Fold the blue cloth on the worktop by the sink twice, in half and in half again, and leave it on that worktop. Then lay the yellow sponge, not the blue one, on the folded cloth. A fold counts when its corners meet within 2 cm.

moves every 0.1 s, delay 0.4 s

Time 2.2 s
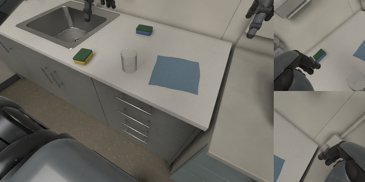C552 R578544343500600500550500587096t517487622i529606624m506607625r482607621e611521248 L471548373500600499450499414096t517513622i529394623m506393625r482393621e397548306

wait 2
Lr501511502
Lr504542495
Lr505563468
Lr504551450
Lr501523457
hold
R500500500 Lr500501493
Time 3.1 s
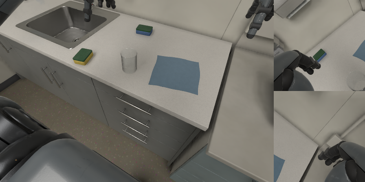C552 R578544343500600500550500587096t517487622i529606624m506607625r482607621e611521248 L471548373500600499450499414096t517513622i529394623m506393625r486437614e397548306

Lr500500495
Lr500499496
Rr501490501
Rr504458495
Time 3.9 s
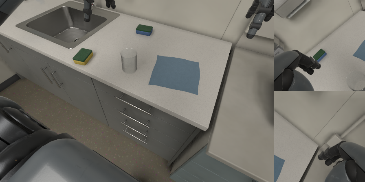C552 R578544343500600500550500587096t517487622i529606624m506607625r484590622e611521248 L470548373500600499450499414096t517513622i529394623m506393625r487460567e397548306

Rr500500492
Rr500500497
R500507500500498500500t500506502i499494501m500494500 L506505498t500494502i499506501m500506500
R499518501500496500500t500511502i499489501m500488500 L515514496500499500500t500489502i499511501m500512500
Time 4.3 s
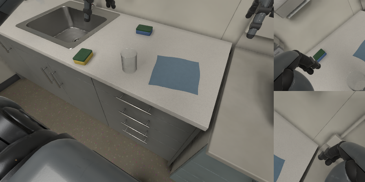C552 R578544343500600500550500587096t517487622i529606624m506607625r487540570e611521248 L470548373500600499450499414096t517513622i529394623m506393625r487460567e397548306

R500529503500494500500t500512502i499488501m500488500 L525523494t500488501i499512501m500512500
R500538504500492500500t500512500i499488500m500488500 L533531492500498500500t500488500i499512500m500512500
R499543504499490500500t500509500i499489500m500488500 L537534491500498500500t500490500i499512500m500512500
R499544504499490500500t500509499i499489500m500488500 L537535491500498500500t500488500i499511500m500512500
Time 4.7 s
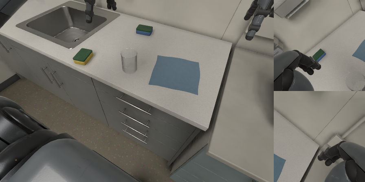C552 R578547343500600500547500588091t517492623i528599625m506601625r487540567e612523248 L474551372500600499450499413091t517508623i528401625m506399625r487460567e398548306

R498543504500490500500t500511500i499489500m500488500 L536535491500498500500t500487500i499511500m500512500
R498543504500490500500t500511500i499490500m500489500 L535535491500498499500t500489500i499510500m500511500e514500517
R498543504500490500500t500510500i500495500m500495500 L535534492500498499500t500492500i500505500m500505500e518527525
R498542504500491500500t500499500i500499500m500499500 L536534492500498499500t500498500i500503500m500504500
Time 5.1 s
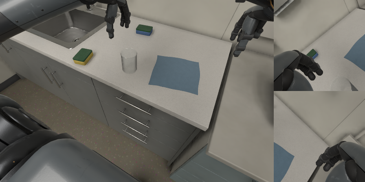C552 R578565345500600499534501594062t517506624i527584625m506585625r487540567e615531246 L489566369499600499453498412061t517493624i527416625m506415625r487460567e399541307

R499537504500492500500t500506499i500495499m500495499r500500499 L532529492500498500500t500498500
R500530503500493501500t500501500i500498500m500498500r500501500 L526524493i500503499m500503499
R500519501500495501500t500505499i500497499m500497499 L516515495t500492499i500505499m500505499r500500497
R499508499500498500500t501514498i500494499m500494499r500500498 L506506497500499499500t500499500i500501500m500500501r500501500
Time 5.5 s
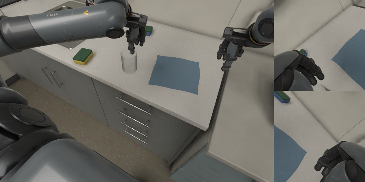C552 R577584347500600499520501598043t517517624i526576625m506576625r487540567e616540246 L504581365499600498456498410041t517482624i526425625m506424625r487460567e407548317

Rt500501500i500501500m500501500r500499500 Li500498501m500498501r500500501
hold
Rr500500501 Li500499500
hold
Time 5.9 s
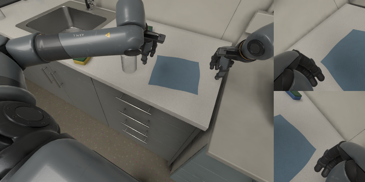C552 R577593348500600498512502599032t517522623i526571624m506572624r487541566e616544246 L512588363499600498457498410033t517478623i526429624m506428624r487460565e413556322

R500501502 L502501502
R496505510 L507508508
R492510519 L514516515
R489515528501500500500 L520522523501500500500
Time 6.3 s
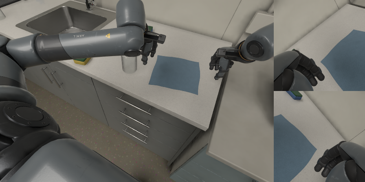C552 R577593348500600498513502599037t517520623i526574624m506574624r487540567e617544246 L512588363499600498457498410038t517480624i526426625m506426625r487460567e413556322

R487518533 L525526528
R486520532501500500500 L525529527
R487522529 L523530524
R491525521 L516530517
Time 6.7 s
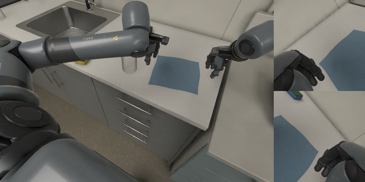C552 R573597356500600499513501599037t517520623i526574624m506574624r487540567e612547253 L518594369499600499457498410038t517480624i526426625m506426625r487460567e420562325

R494526513 L510529510
R497523506 L505524506
R499517503 L503517503
R500510501501500500500 L501510501
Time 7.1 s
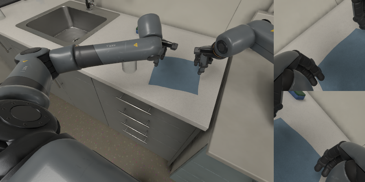C552 R568607368500600499513501599037t517520623i526574624m506574624r487540567e603552263 L527608379499600499457498410038t517480624i526426625m506426625r487460567e431570328

R499506500 L500506500
R500506499 L500504500
R500506500 L500506500500500500500
hold
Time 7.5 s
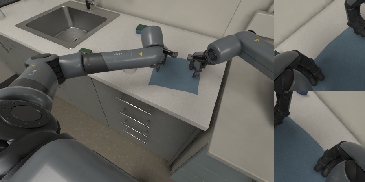C552 R567615370500600500513500599037t517520623i526574624m506574624r487540567e600555265 L529616381499600499457499410038t517480624i526426625m506426625r487460567e433573328

Rt501499501
Rt501498501 Lt500501500m500501500
hold
hold
hold
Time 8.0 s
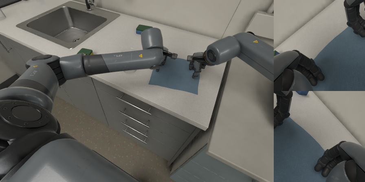C552 R567615371500600500512500599037t516520624i526574624m506574624r487540567e600555266 L529616381500600500457500410037t517480624i526426625m506426625r487460567e433574328

hold
R500506500499500500500t501497500 Li500499500
hold
R501506500499500500500 L500507500m500500499
R501506500
Lm500499500
Lt501501500
Ri500500501
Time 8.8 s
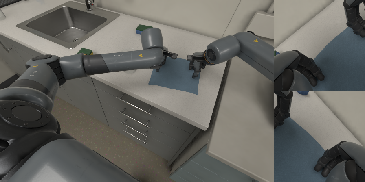C552 R567615371499600499512501599038t517519623i526574624m506574624r487540567e600555266 L529616381500600500457500410038t516480623i526426625m506426624r487460567e433574328

Rt501499501
Rt500504500i500497500m500496500 Lt501497500i500504500m500504500
Rt500505500i500495500 L499506501t500496500
Rt500506500i499494500m500496501 Li500505500m500505500
Rt500505500m500496500 Lt500496500i500505500m500505500
Rt500505500i500495500m500495500 L500506501i500505500
Rt500505500i499494500m500495500 Lt500496500i500505500m500505500
Rt500505500m500495500 Lt501495500i500505500m500505500
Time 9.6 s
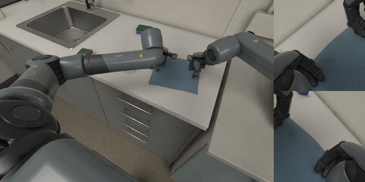C552 R567615371499600500512501599032t517522624i526570625m506570624r487540567e600555266 L529616381500600500457500410033t516479623i526429625m506430624r487460567e433574328

Rt500505500i499494500m500495500 Li500505500m500505500
R502507501t500506500i499494500m500495500 Lt501494500i500505500m500505500
Rt500506500i499494500m500495500 Lt501494500i500505500m500505500
Rt500506500i499494500m500495500 Lt501493500i499505500m500505500
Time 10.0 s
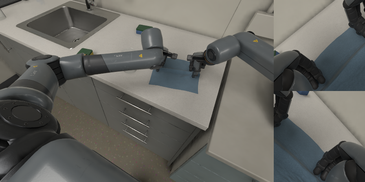C552 R567615371499600499512501599021t517526624i525564625m506565625r487540567e600555266 L529616381500600500457500410027t516479624i525435625m506436624r487460567e433574328

Rt500507500i499494500m500495500 L500507501499500501500t501492500i499505500m500505500
Rt500507500i499494500m500495500 Lt500492500i499506500m500505500
Rt501507499i499493499m500495500 L500507502t501491499i499506500m500505500
Rt501508499i499493499m500495500 Lt501490499i499506500m500505500
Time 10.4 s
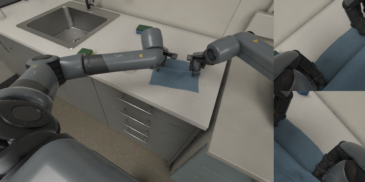C552 R567615371499600499512501599009t516532624i524557625m506558625r487540567e600555266 L529616381500600500457499410019t516477624i525440625m506442625r487460567e433574329

R502507501t501508499m500494500 L499507502499499500500t501490499i499507499m500505500
Rt501506498i500497499m500498499 Lt500493500m500505500
Rt502518494i499491496m500493496r500500498 Lt500493500
Rt504528489i499485494m500488493r500500497 Lt500492499
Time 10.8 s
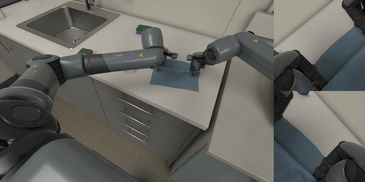C552 R567615371499600499512501599000t516536624i524551625m506552625r487540567e600555266 L529616381499600499457499410005t516470624i524447625m506448625r487460567e433574329

Rt504533486i499483492m500486492r500500497 Lt500491499
R502506501499500500500r500500497 L500507502m500502499
Rr500500497 L500507502499500501500t502482494i499508497m500507496r500500498
R503507502r500500497 Lt503472489i499514494m500512493r500500497
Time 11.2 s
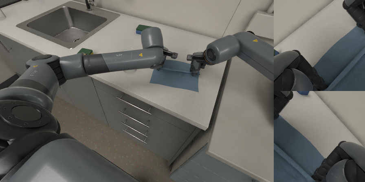C552 R567615371499600499512501599000t516537625i524550625m506550624r487540565e600555266 L529616381500600498458498409000t517466625i524450625m506452625r487460567e433574329

Rr500500497 L499506502t504467485i499517492m500514491r500500497
R502507501r500500497 Lr500500497
L500506502r500500497
R502507501499500500500r500501498 Lr500500497
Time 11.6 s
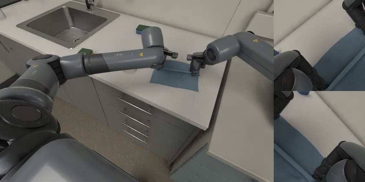C552 R567615371499600498512502599000t516538624i524551625m506550624r487540561e600555266 L529616381499600497458497410000t516465625i524450625m506452625r487460565e434574329

Lr500500497
Rr500501499 Lr500500497
Rr500501499
R502502501r500501499 L500502502r500499498
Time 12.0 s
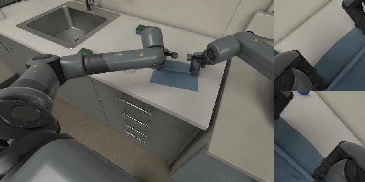C552 R567615371499600498512502599000t516538624i524551625m506550624r487540558e600555266 L529616381499600497458497409000t516464625i524450625m506453625r487460562e434574329

R501492501r500501499 L500491502r500499498
R501478501500501499500 L501477503501500500500
R499463498502502499500 L502463502502501499500r500499499
R497458495503504499500 L502458502503504499500
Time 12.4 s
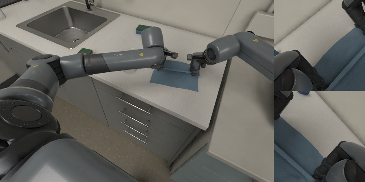C552 R567615370499600498512502599000t516538624i524551625m506550624r487542557e600555266 L529616380499600497458497410000t516464625i524450625m506453625r487459558e434574329

R497461494505508499500 L502461504505508498500r500499499
R497468495506510499500 L502469506506510497500
R498476497505509499500 L502476507505509497500
R499484497504507499500 L502483505503507498500e494491500
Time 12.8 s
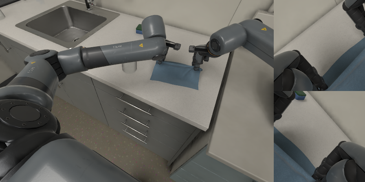C552 R566601369500600500515500599000t516538624i524551625m506550624r486543556e601548265 L530602381500600500455500411000t516464625i524450625m506453624r487458557e433569330

R500492498
L500498500
hold
hold
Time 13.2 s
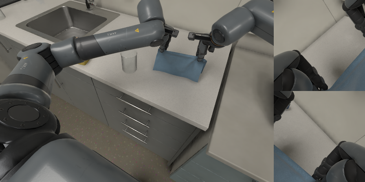C552 R566590368502600508528492596000t516538624i524551625m506550624r486543556e604542263 L531591384504600507444508418000t516464625i524450625m506453624r486457556e431564330

hold
hold
hold
hold
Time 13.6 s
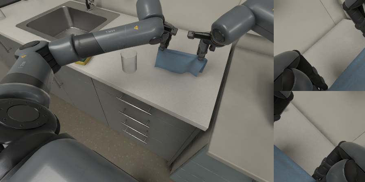C552 R566589368502600508529491595000t516538624i524551625m506550624r486543556e603541263 L531590384504600507443508418000t516464625i524450625m506453624r486457556e431564330

hold
hold
hold
hold
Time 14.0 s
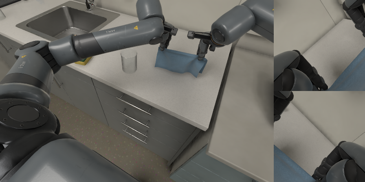C552 R566589368502600508529491595000t516538624i524551625m506550624r486543556e604541263 L531590384504600507443508418000t516464625i524450625m506453624r486457556e431564330

hold
hold
hold
hold
R497500496504500498500 L498500496504500497500
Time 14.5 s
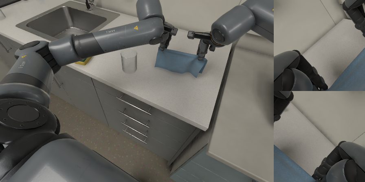C552 R566589368502600508529491595000t516538624i524551625m506550624r486543556e604541263 L531590384504600507443508418000t516464625i524450625m506453624r486457556e431564330

R495501491508500497500 L496502491508500495500
R493503486512500496500 L493504485511500492500
R490506481514500495500 L491507481513500491500
R488513476514499496500 L490513476512500491500
R487519474513499497500 L488519474511500492500
R487522473511500497500 L488522474509500494500
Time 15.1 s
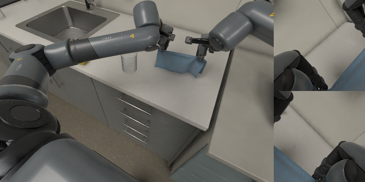C552 R564590365507598519528480594000t516538624i524551625m506550624r486543556e607541259 L529591381512598517445521419000t516464625i524450625m506453624r486457556e424566326

R487522474509500497500e506519491 L488523474508501495500
R488523475506500498500e503518494 L488523474506501496500
R488522476504500498500e502510497 L489523475503500497500
R488520478503500499500e496487507 L490521477502500498500
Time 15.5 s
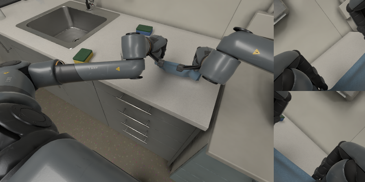C552 R559597354511592538526460588000t516538624i524550625m506549624r486543556e612545253 L525598371523592533448540424000t516464625i524450625m506453624r486457556e413574316

R489518480503500499500e486463520 L490519480502500498500
R492514484e481457522 L492516485502500498500
R495510489501501499500e480467519 L494512489
R498506494e489483510 L497506494
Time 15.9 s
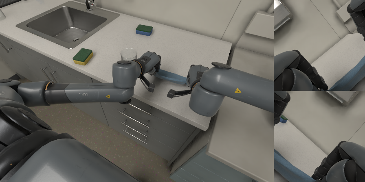C552 R553607344513588546525452584000t516538624i524550625m506549624r486543556e612547253 L520608360527588539450548428000t516464625i524450625m506453624r486457556e406580305

R500501498500500500500e496495503
L501501500
hold
hold
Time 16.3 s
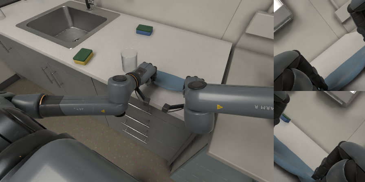C552 R551612338515587548525450583000t516538624i524550625m506549624r486543556e606534260 L518613355529586541451550429000t516464625i524450625m506453624r486457556e403582299

Ri499483493 Lt504468486
Rt504525490i499489495m500492495r500500502 Lt503474489i499511495m500507495r500500502
Rt502508496i500503500m500504499r500499505 Lt501491496i500498499m500494499r500501505
Rt501493499i501514500m500514500r500500507 Lt501506499i501488501m500484501r500504507
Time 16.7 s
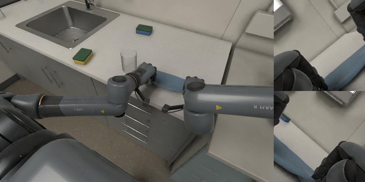C552 R551611338515587548524450583000t516538624i524550625m506549624r486543556e605533260 L517613355529587541451550429000t516464625i524450625m506453624r486457556e403582299

R500500500t501488500i501514501m500515501r500497507 Lt500510499i501486500m500483501r500502507
Rt500486500i501515500m500513501r500498506 Lt500513501i501487500m500486501r500500506
Rt500493500i501506499m500506500 Lt500506500i501493499m500494500r500499504
Rt500498500i500501499m500502500 Li500498500r500500502
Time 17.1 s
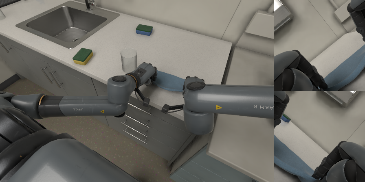C552 R551611338515587548524450583000t516539623i524555625m506554623r487542561e605533260 L517613355529587541451550429000t517462623i524445625m506446624r487459561e403582299

hold
Rt500501500
Rm500499500 Lm500501500
hold
